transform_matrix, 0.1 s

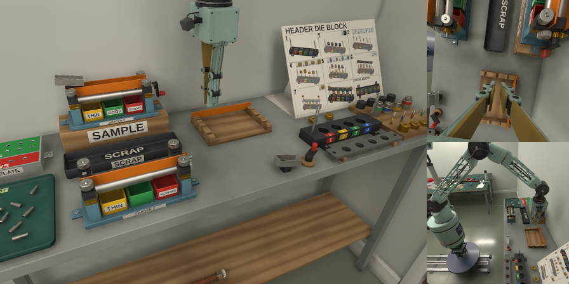R 925 -99 117, -2 2 -100, 100 0 -2, 15. Base. Camera 235 219 472, 75 -36 -56, -42 -91 3
matrix: -0.001 1.000 -0.019 0.925 1.000 0.001 0.015 -0.099 0.015 -0.019 -1.000 0.117; gripper: 0.015
base: 0.000 0.000 0.000

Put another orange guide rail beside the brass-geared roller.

matrix: -0.001 1.000 0.000 0.957 1.000 0.001 0.000 -0.140 0.000 0.000 -1.000 0.110
